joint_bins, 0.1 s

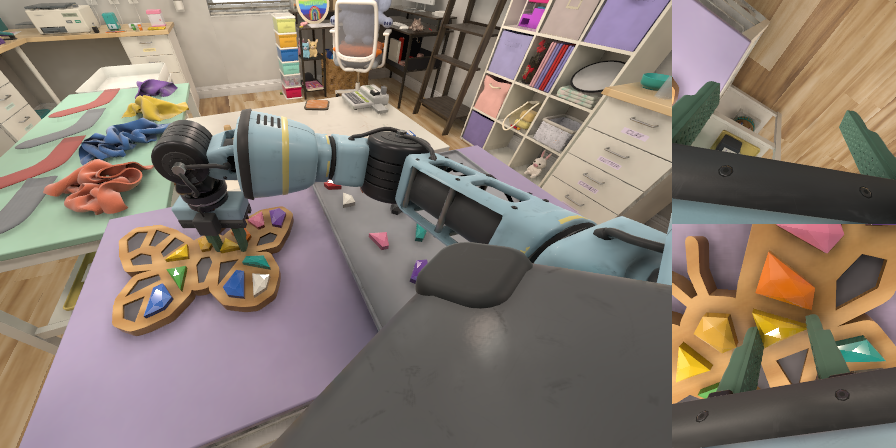R joints 111 23 -75 83 -102 99 99, 581 -120 35, 1 -1 -100, -67 -74 0, 40. L joints 15 126 40 110 128 -94 39, 413 336 286, 0 0 -100, 0 100 0, 110. Torso joints 327. Base. Head -43 46. Camera 198 -55 429, 51 -47 -72, -68 -73 0

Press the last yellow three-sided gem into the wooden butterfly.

128 128 128 128 128 128 128 73 128 128 128 128 128 128 128 255 128 128 128 128 128 128
